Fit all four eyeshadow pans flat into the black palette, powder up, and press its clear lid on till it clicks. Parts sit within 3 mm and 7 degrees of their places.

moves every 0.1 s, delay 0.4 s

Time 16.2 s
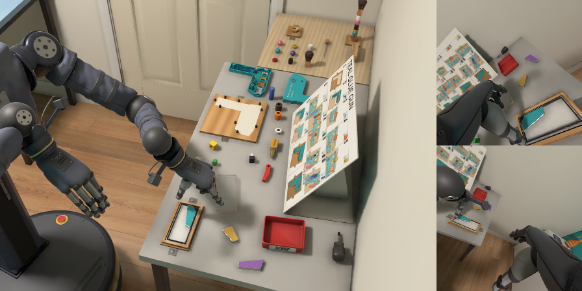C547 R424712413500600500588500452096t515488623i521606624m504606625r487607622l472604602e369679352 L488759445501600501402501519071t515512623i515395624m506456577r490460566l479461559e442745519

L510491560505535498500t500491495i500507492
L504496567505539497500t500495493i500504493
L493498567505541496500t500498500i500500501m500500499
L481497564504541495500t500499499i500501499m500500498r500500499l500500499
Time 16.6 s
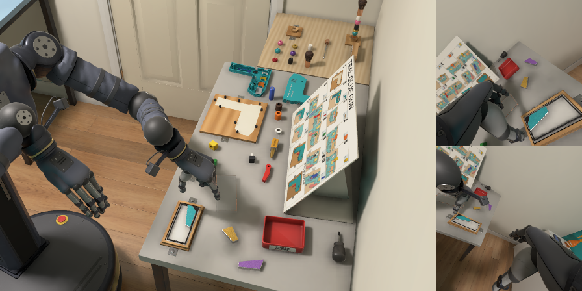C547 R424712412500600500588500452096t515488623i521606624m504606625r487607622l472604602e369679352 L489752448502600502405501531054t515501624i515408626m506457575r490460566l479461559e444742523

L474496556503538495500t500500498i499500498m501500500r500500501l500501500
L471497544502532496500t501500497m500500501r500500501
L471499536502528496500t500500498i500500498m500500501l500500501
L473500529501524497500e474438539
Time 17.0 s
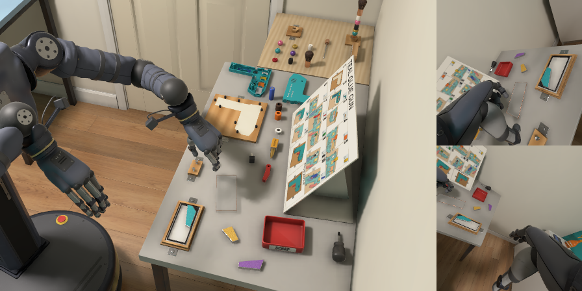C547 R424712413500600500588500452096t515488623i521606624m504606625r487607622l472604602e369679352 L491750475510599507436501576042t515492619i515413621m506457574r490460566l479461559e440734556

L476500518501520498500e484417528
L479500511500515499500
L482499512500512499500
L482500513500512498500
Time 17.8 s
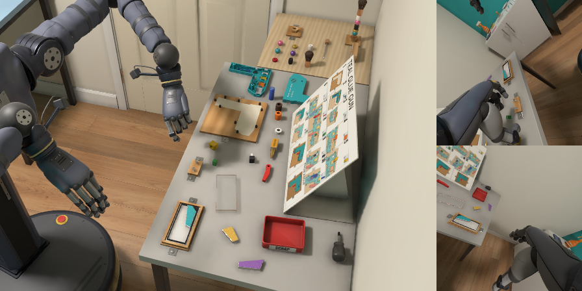C547 R424712413500600500588500452096t515488623i521606624m504606625r487607622l472604602e369679352 L471748501524597499505500600040t515491617i515415618m506457574r490460566l479461560e420682589

hold
hold
hold
L499500500
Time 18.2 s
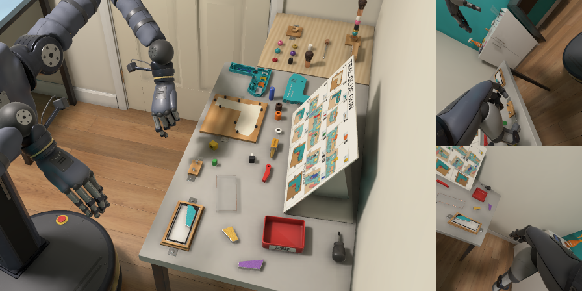C547 R424712413500600500588500452096t515488623i521606624m504606625r487607622l472604602e369679352 L463750506527596493523500597040t515491617i515415618m506457574r490460566l479461560e415674590

B500500504
B500500511
B500500522
L500500501 B500500532
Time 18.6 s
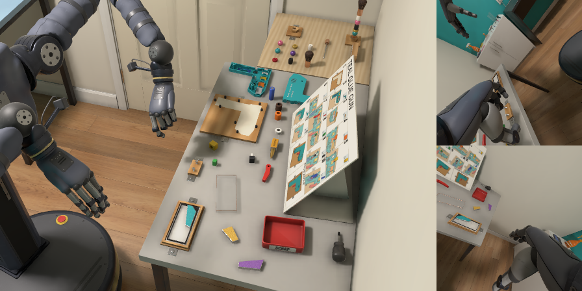C547 R424712413500600500588500452096t515488623i521606624m504606625r487607622l472604602e369679352 L462751507527596492527501596040t515491617i515415618m506457574r490460566l479461560e414674591

B500500541
R500500501 B500500549
R500500501 L500499501 B500500556
B500500563
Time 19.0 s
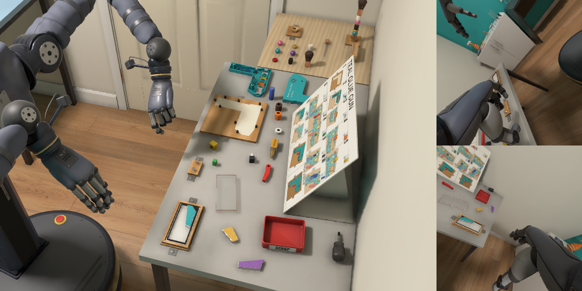C547 R427712416500600500590500456096t515488623i521606624m504606625r487607622l472604602e372679353 L461751512527596493523500597040t515491617i515415618m506457574r490460566l479461560e411674593

B500500569
R500499501 B500500574
L499500501 B500500578
B500500581
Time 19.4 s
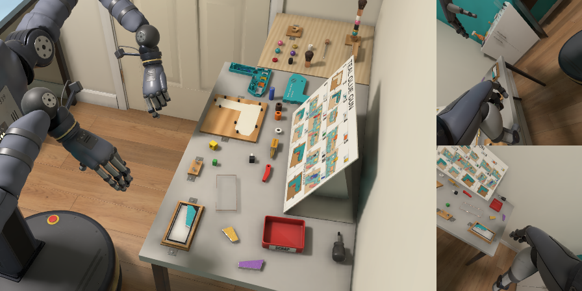C547 R434713429500600500595500468096t515488623i521606624m504606625r487607622l472604602e390679360 L455751528527596497510501599040t515491617i515415618m506457574r490460566l479461560e394674603

B500500583
B500500583
B500500581
B500500579
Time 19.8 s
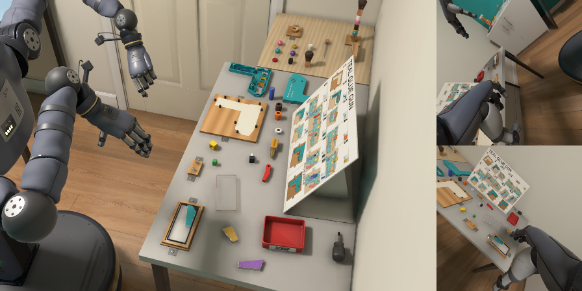C547 R443712452500600500599500489096t515488623i521606624m504606625r487607622l472604602e414679375 L442751553527596503488501599040t515491617i515415618m506457574r490460566l479461560e365674612

B500500576
B500500573
B500500567
B500500560
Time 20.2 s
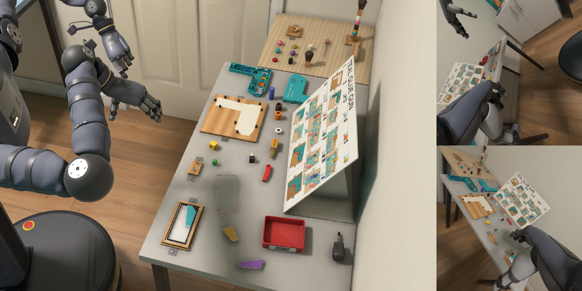C547 R446712482500600500599500516096t515488623i521606624m504606625r487607622l472604602e437679397 L417751579526596510462501592040t515491617i515415618m506457574r490460566l479461560e332674615

L501500499 B500500552
B500500544
B500500536
R500500499 B500500527
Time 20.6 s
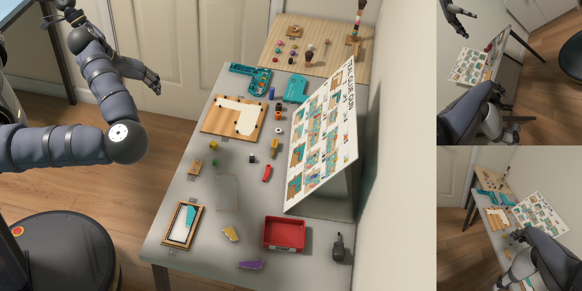C547 R442712505500600500593500537096t515488623i521606624m504606625r487607622l472604602e452679421 L394751594523596515443501582040t515491617i515415618m506457574r490460566l479461560e302674611

B500500517
R501500498 L501500499 B500500507
B504500501
B512500499
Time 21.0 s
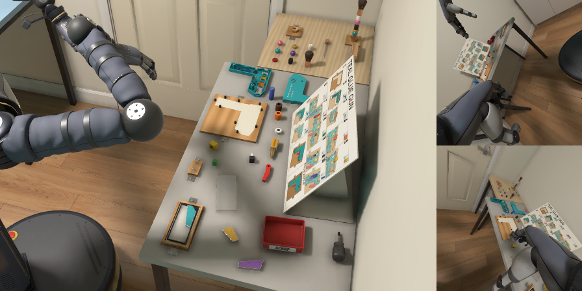C547 R438712518500600500588500548096t515488623i521606624m504606625r487607622l472604602e459679438 L379751600521596518433501575040t515491617i515415618m506457574r490460566l479461560e284674606

B523500499
B532500500
R503502502 L503501502 B541500500
B548500500
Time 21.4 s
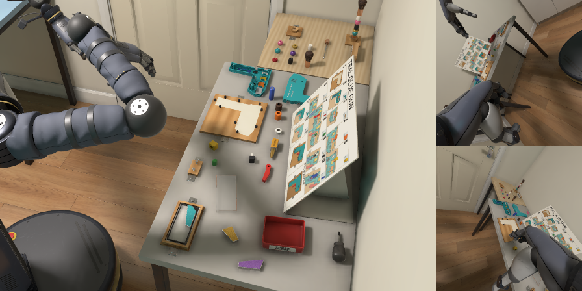C547 R438712520500600500587500550096t515488623i521606624m504606625r487607622l472604602e460679441 L377751601521596519432501573040t515491617i515415618m506457574r490460566l479461560e281674604

B555500500
B561500500
B565500500
B568500500
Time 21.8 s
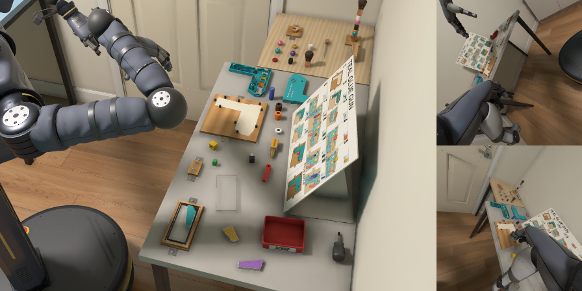C547 R451712528500600500587500550096t515488623i521606624m504606625r487607622l472604602e471679447 L391751609521596519432501573040t515491617i515415618m506457574r490460566l479461560e292674611

B570500500
B570500500
B569500500
B567500500
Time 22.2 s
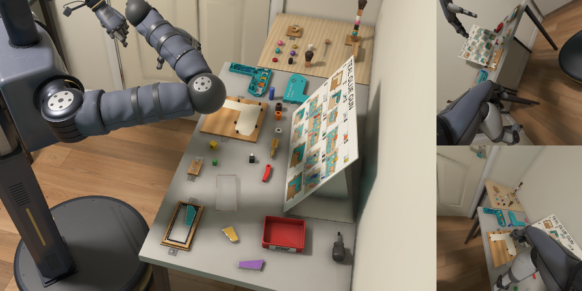C547 R474712541500600500587500550096t515488623i521606624m504606625r487607622l472604602e493679460 L414751622521596518432501573040t515491617i515415618m506457574r490460566l479461560e314674623

B563500500
B557500500
B551500500
B544500500
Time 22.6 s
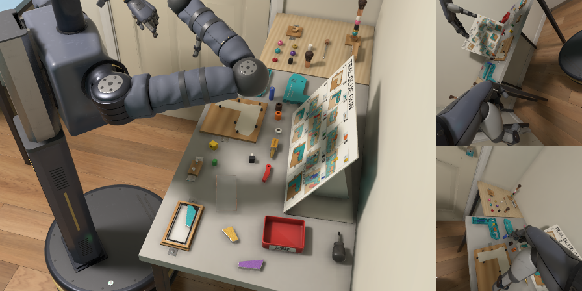C547 R500712556500600500587500550096t515488623i521606624m504606625r487607622l472604602e519679475 L440751637521596518432501573040t515491617i515415618m506457574r490460566l479461560e340674638

B536500500
B527500500
B517500500
hold
